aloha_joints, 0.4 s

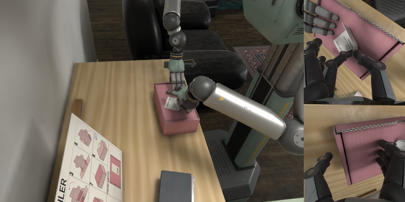R joints 64 45 -106 116 -46 -24 60, 369 -104 86, 5 31 -95, 5 95 31, 104, tips 0 -61 145, 23 60 147, 0 60 147, -23 60 147. L joints 23 37 -43 113 -75 -29 62, 390 62 129, 4 -48 -87, -35 81 -47, 0, tips 0 5 144, 23 -77 145, 0 -6 146, -23 -78 145. Torso joints 873. Base. Camera 682 701 852, -17 -68 -72, -98 21 3
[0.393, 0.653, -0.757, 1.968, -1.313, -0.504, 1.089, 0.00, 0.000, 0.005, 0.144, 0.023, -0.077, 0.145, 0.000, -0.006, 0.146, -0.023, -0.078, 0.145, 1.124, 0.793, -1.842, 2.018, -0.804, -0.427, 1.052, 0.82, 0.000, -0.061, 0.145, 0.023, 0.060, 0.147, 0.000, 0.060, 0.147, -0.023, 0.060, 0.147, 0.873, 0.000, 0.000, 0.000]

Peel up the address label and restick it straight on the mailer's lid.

[0.482, 0.677, -0.849, 1.934, -1.300, -0.440, 1.216, 0.00, 0.000, -0.016, 0.131, 0.023, -0.078, 0.145, 0.000, 0.026, 0.123, -0.023, -0.078, 0.145, 1.129, 0.733, -1.855, 1.980, -0.878, -0.455, 1.119, 0.70, 0.000, -0.062, 0.145, 0.023, 0.052, 0.149, 0.000, 0.051, 0.148, -0.023, 0.047, 0.149, 0.871, 0.000, 0.000, 0.000]
